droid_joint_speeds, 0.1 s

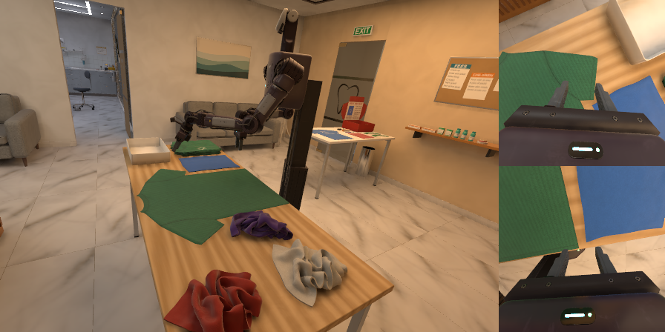R joints -33 17 -23 125 4 -88 5, 251 -140 953, 1 0 -100, 32 -95 1, 50. L joints 25 -2 -30 66 -1 -65 26, 627 28 971, 44 -5 -90, -11 -99 0, 50. Torso joints 945. Base. Camera 363 1385 1423, -12 -92 -36, -99 9 11

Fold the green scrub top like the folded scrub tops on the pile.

[0.13, 0.60, -0.80, 0.17, 0.03, -0.05, 0.61, 0.54, 0.56, -0.26, -0.14, -1.01, 0.12, 0.77, -0.03, 0.54, 0.000, 0.000, 0.000, 0.00]
